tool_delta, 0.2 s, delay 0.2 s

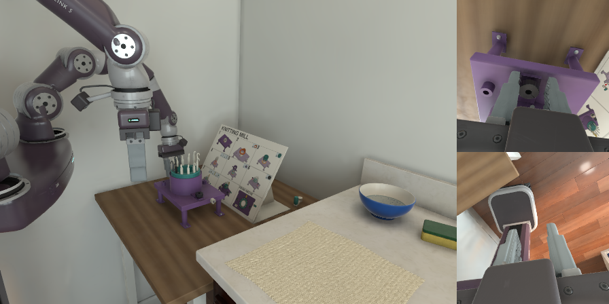R -169 222 547, -1 100 0, 27 1 -96, 36. L -219 489 1175, 9 99 -14, 81 0 58, 34. Base. Camera 599, 0 32 95, 100 -1 0

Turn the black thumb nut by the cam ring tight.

R501497500500500500500 L473494505500500500499 B500500500
